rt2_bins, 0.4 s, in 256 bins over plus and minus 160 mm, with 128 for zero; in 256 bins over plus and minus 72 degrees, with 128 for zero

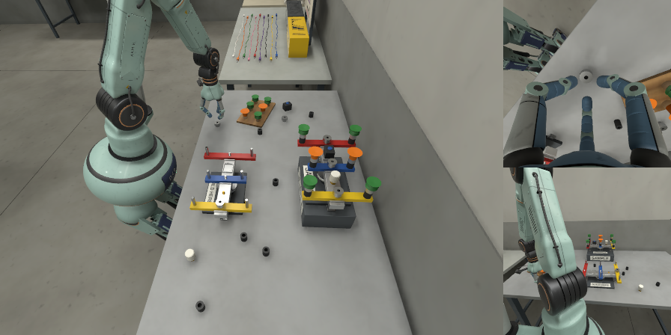R 199 260 66, 1 0 -100, 96 28 1, 35, tips 0 -25 146, 22 13 147, -22 13 147. Base. Camera 451 -675 723, -8 68 -73, 100 8 -3

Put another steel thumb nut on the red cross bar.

0 128 128 124 128 128 128 193 128 128 128 128 128 128 128 128 128 128 128 128
